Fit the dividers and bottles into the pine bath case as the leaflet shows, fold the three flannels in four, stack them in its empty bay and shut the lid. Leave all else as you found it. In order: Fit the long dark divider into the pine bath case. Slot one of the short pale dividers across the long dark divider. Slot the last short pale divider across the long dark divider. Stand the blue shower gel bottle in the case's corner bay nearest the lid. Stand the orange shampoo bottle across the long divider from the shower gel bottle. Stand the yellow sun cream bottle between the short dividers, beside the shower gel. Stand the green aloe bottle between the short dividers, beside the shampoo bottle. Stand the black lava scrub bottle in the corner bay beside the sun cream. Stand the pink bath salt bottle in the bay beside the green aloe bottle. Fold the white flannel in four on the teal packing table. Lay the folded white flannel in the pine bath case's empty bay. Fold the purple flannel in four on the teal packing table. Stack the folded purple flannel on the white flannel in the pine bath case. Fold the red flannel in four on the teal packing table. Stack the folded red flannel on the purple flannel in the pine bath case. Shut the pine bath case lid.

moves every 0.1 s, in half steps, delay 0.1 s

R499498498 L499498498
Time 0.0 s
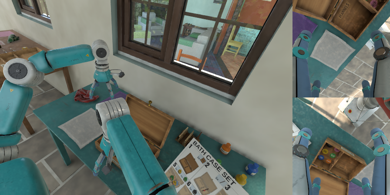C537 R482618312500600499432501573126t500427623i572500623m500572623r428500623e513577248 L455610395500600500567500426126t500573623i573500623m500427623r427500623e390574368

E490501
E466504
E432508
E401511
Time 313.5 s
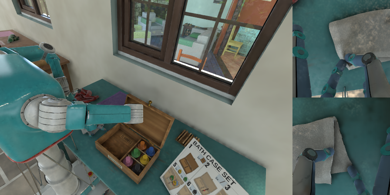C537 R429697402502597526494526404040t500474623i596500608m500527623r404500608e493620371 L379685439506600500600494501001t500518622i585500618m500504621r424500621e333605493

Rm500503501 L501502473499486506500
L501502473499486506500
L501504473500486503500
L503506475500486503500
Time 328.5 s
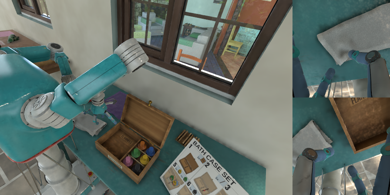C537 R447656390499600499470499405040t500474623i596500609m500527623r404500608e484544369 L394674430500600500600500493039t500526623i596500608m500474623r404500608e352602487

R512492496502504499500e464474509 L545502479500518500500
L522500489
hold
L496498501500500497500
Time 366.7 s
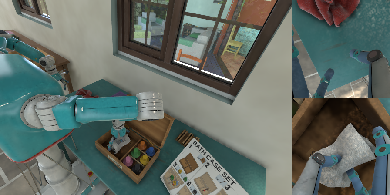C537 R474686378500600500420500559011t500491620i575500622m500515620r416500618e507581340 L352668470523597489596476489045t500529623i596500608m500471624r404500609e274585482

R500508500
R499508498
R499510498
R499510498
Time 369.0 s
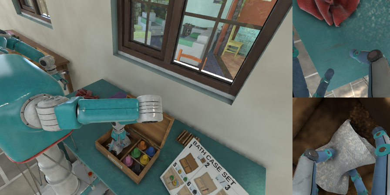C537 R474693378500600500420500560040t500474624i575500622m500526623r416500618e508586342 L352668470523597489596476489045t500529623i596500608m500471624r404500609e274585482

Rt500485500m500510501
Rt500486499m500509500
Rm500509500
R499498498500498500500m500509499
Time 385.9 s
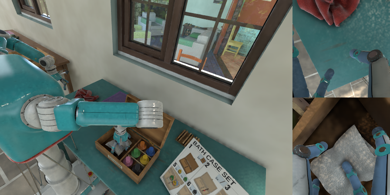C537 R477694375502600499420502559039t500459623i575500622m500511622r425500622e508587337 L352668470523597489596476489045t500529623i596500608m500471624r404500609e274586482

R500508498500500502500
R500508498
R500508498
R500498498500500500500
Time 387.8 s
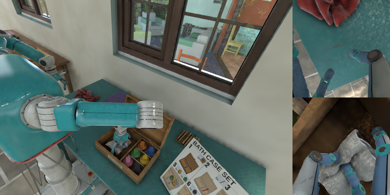C537 R477694375501600499419501559007t500488620i575500622m500508623r425500622e508587336 L352668470523597489596476489045t500529623i596500608m500471624r404500609e274586482

Rt500516490
Rt500517490
hold
R498502500t500517490
Rt500517488
Rt500517488
Rt500518487
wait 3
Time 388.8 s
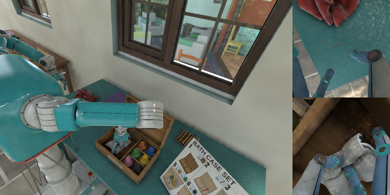C537 R478694375501600499420501559004t500495619i575500622m500512624r425500622e508587336 L352668470523597489596476489045t500529623i596500608m500471624r404500609e274586482

Rt500517487m500488494
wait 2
Rt500517487m500488494
hold
Rt500517487
Rt500517487m500488494
hold
Rt500517487
Rm500488494
Rt500517487
hold
Rm500488494
R496500501t500517486
R496498501
R493494503m500488494
R493488503t500517486
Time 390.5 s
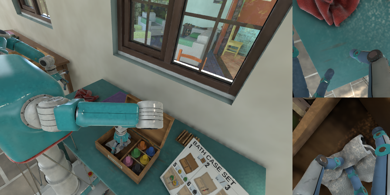C537 R478694375501600499420501559004t500498618i575500622m500515623r425500622e508587336 L352668470523597489596476489045t500529623i596500608m500471624r404500609e274586482

R491480504m500488494
R491474504t500516486m500488494
R491470504m500488494
R489468504502502500500t500512489m500488495
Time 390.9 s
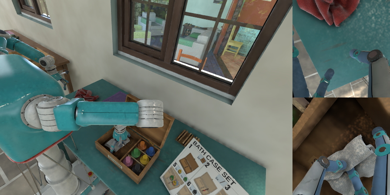C537 R476690376501600499419501559000t500505614i575500622m500519624r425500622e508585336 L352668470523597489596476489045t500529623i596500608m500471624r404500609e274586482

R488468508
R486468510t500506493
R484470511t500505494
R482470511t500504494m500488494
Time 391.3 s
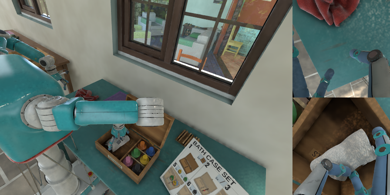C537 R474684378500600500420500560000t500514605i575500622m500517623r425500622e507582335 L352668470523597489596476489045t500529623i596500608m500471624r404500609e274586482

R482472511m500488494
R484472511t500501498m500489494
R484472511m500489493
R482470511t500501498
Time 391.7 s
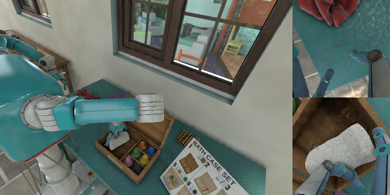C537 R470678380500600500420500560000t500516601i575500622m500511621r425500622e507579337 L352668470523597489596476489045t500529623i596500608m500471624r404500609e274586482

R482472511m500489493
R484474511m500489493
R486478510t500502498
R488482508500498502500m500489493
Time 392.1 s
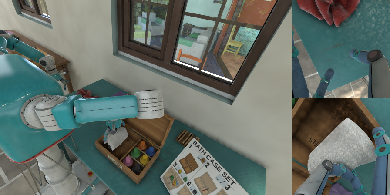C537 R467673383501600500420500560000t500516601i575500622m500509619r425500622e507577339 L352668470523597489596476489045t500529623i596500608m500471624r404500609e274586482

R491486504
R493490503500500500500
hold
Rm500489493
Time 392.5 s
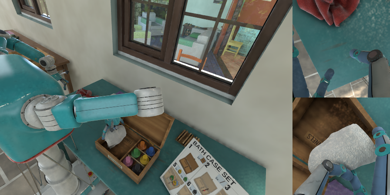C537 R465670384500600500420500559000t500516600i575500622m500509619r425500622e506575341 L352668470523597489596476489045t500529623i596500608m500471624r404500609e274586482

hold
hold
hold
hold
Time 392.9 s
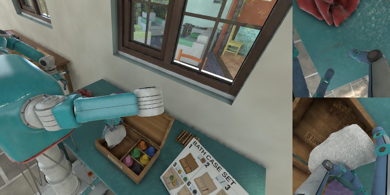C537 R465670384500600500420500560000t500516600i575500622m500509618r425500622e506575341 L352668470523597489596476489045t500529623i596500608m500471624r404500609e274586482

hold
hold
R500496500
hold
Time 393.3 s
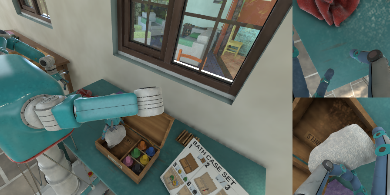C537 R465670384500600500420500560000t500516600i575500622m500509618r425500622e506575341 L352668470523597489596476489045t500529623i596500608m500471624r404500609e274586482

hold
hold
hold
hold
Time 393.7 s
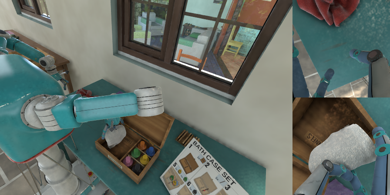C537 R465670384500600500420500560000t500516600i575500622m500509618r425500622e506575341 L352668470523597489596476489045t500529623i596500608m500471624r404500609e274586482

hold
R498496498
R498494498
R500488498e498488498
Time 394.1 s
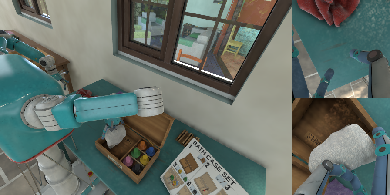C537 R465670384500600500420500560000t500516600i575500622m500509618r425500622e506575341 L352668470523597489596476489045t500529623i596500608m500471624r404500609e274586482

R502484498
R502480498
R501476496
R501478496
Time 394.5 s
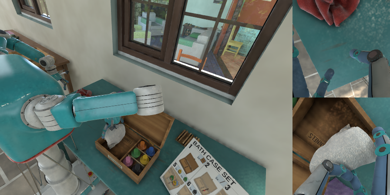C537 R465667384500600500420500560000t500516600i575500622m500509618r425500622e506573340 L352668470523597489596476489045t500529623i596500608m500471624r404500609e274586482

R500482498
R500486500
R502490500
hold
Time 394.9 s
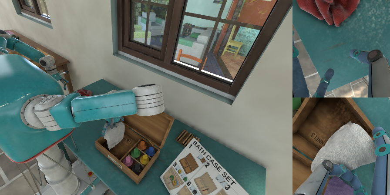C537 R465664384500600500420500560000t500516600i575500622m500509618r425500622e505571338 L352668470523597489596476489045t500529623i596500608m500471624r404500609e274586482

hold
hold
hold
hold
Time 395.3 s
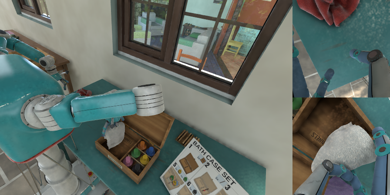C537 R466663384500600500420500560000t500516600i575500622m500509618r425500622e505570337 L352668470523597489596476489045t500529623i596500608m500471624r404500609e274586482

R498498498
hold
hold
hold
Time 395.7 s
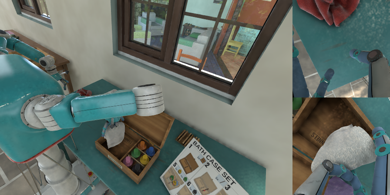C537 R466663384500600500420500560000t500516600i575500622m500509618r425500622e505570337 L352668470523597489596476489045t500529623i596500608m500471624r404500609e274586482

hold
R498496500
R498494502
R495488503
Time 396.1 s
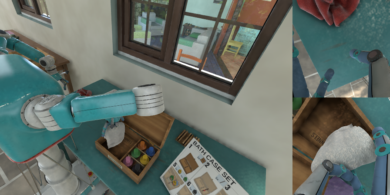C537 R466663384500600500420500560000t500516600i575500622m500509618r425500622e505570337 L352668470523597489596476489045t500529623i596500608m500471624r404500609e274586482

R495486503
R493482505
R491480506
R488482510
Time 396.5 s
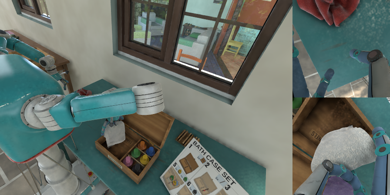C537 R465661385500600500420500560000t500516600i575500622m500509618r425500622e505569338 L352668470523597489596476489045t500529623i596500608m500471624r404500609e274586482

R485488514
R486492512
R488496510
R493496507
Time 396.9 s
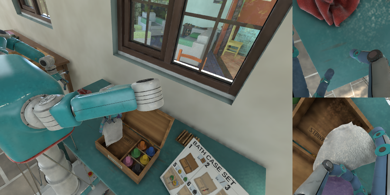C537 R462659387500600500420500560000t500516600i575500622m500509618r425500622e504568341 L352668470523597489596476489045t500529623i596500608m500471624r404500609e274586482

R495498503
hold
hold
hold
